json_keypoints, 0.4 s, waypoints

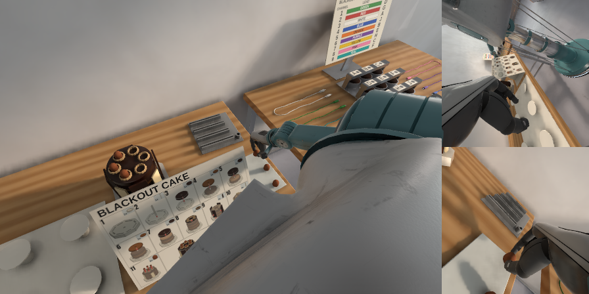R 314 -545 903, 0 0 -100, 95 -32 0, 7, tips 15 30 124, 16 61 125, 7 44 71. L 289 502 1122, 48 -10 -87, 17 98 -2, 24, tips 15 -20 124, 15 -74 126, 7 -43 74. Base. Head -48 52. Camera 66 -56 1609, 41 -46 -79, -74 -67 0
{"right": {"points": [313.7, -545.0, 1022.6, 300.8, -540.5, 902.6, 326.8, -549.3, 902.6], "thumb": [15.2, 29.8, 123.7], "index": [15.5, 60.8, 124.9], "middle": [6.6, 43.6, 70.6]}, "left": {"points": [231.6, 513.8, 1227.1, 292.7, 523.1, 1122.0, 285.2, 480.0, 1122.9], "thumb": [15.3, -19.8, 124.1], "index": [15.2, -74.0, 125.5], "middle": [6.6, -43.2, 73.9]}, "base": [0.0, 0.0, 0.000], "head": [-0.836, 0.908]}

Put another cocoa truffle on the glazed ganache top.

{"right": {"points": [359.1, -538.0, 1051.3, 349.8, -535.1, 931.3, 368.9, -541.0, 931.3], "thumb": [16.2, 38.8, 121.7], "index": [17.4, 52.5, 122.7], "middle": [6.6, 43.6, 65.8]}, "left": {"points": [231.7, 513.8, 1227.1, 292.8, 523.1, 1121.9, 285.2, 479.9, 1122.8], "thumb": [15.6, -19.6, 124.0], "middle": [6.6, -43.3, 73.6]}, "base": [0.0, -0.2, 0.000]}
